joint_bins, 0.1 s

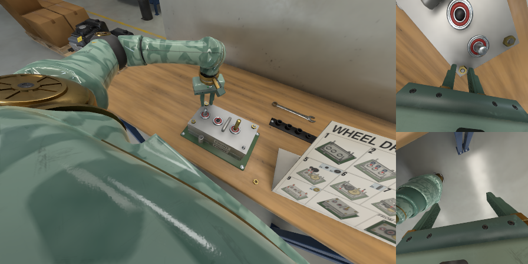R joints 170 38 108 132 29 10 -110, 120 -526 129, 0 -1 -100, 1 -100 1, 110. L joints 71 56 -76 111 110 -108 -42, 434 269 106, 0 0 -100, -77 64 0, 27. Torso joints 370. Base. Head 40 60. Camera 106 43 539, 38 32 -87, 64 -77 0

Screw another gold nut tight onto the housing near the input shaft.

128 128 128 128 128 128 128 255 131 128 123 129 127 131 172 63 128 128 128 128 128 128
